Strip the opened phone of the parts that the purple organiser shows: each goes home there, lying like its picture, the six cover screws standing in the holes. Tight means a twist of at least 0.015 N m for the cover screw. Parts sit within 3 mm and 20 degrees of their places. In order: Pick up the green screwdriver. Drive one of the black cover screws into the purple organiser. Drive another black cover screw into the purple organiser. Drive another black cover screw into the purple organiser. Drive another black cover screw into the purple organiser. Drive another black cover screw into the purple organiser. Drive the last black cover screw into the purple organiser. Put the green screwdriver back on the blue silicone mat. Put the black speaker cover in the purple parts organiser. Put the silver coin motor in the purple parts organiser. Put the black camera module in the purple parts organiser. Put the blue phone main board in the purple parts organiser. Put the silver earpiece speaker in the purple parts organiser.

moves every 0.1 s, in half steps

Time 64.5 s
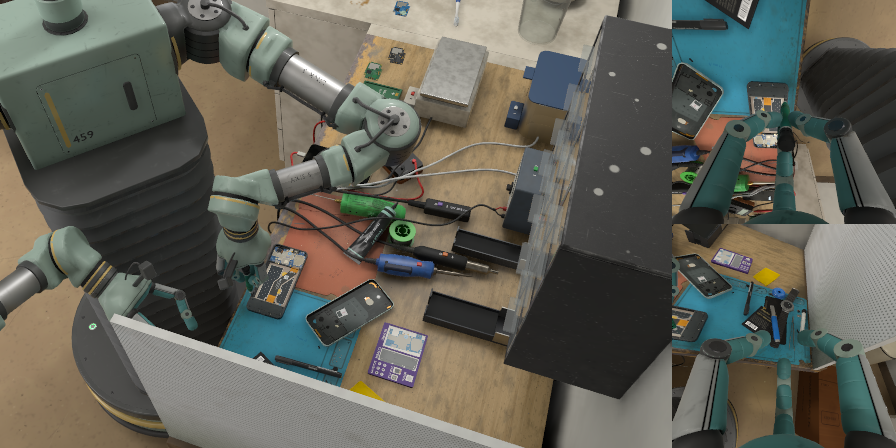C555 R438782389578550463450515415036t500474646i523513647m478512646e354729357 L464792426500600500403500476006t500514646i509495647m493497646e525726458

Lt501468477i472526472m522521479
Lt502473482i479522480m515518486
Lt502474483i480521481m513517487
Lt502474483
Lt502472482
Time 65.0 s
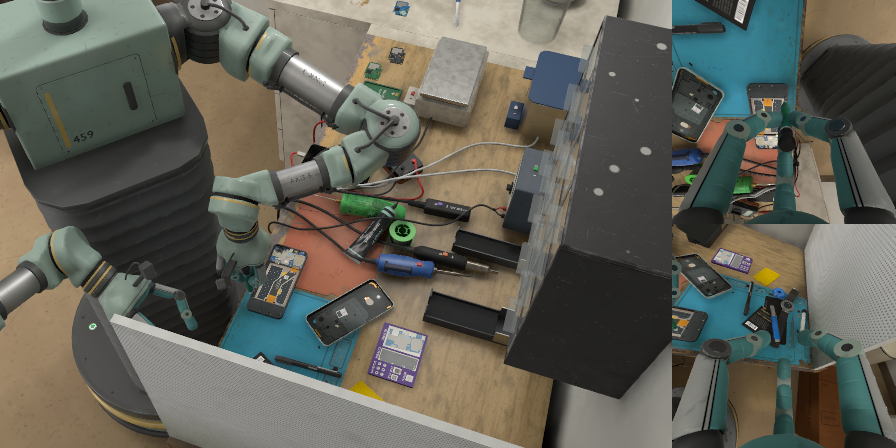C555 R438782389578550463450515415036t500474646i523513647m478512646e354729357 L464792426500600500403500477007t500515646i509495647m492497646e525727458

Lt502471481i480521482m514517487
Lt502471482
L499498502t502472482
Lt502472482
L499502502t502472482
L499506502t502472482
L499508502500478500500t502472482
L499504502500434500500t502472482
L499500502498390499500t502472482
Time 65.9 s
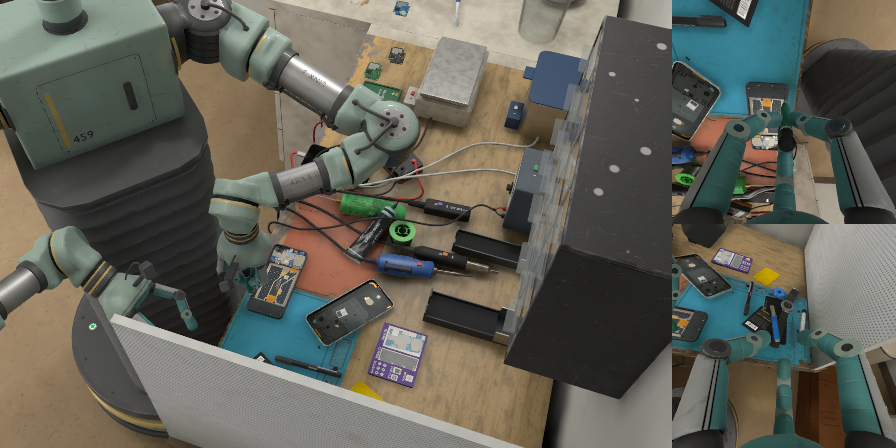C555 R438782389578550463450515415036t500474646i523513647m478512646e354729357 L464794426500600501406500466007t500515646i509495647m492497646e525727458

L499498502498364499500t502472482e502488497
L498498503498356499500t502469479i476523478m518518484
L498498503500354500500t502467476i473524474m522520480
L498496503500354500500t501465475i470525470m525521476
L496496502500354500500t501466476
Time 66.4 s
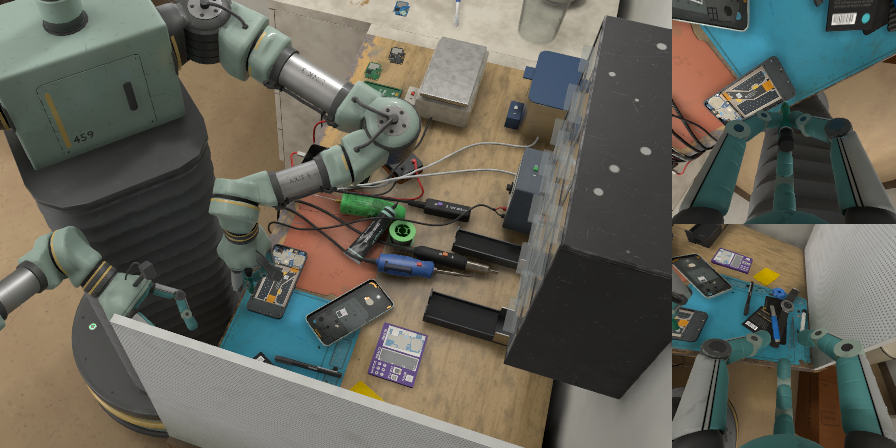C555 R438782389578550463450515415036t500474646i523513647m478512646e354729357 L464794426500600500480500402006t500514646i509495647m492497646e525724457

L496496502500354500500t501466476i470526470
L496498502500354500500t501466475e497490493
L497498501500354500500t501466475
L497498501500354500500t501466475
L499498502500354500500t501466475i471526470
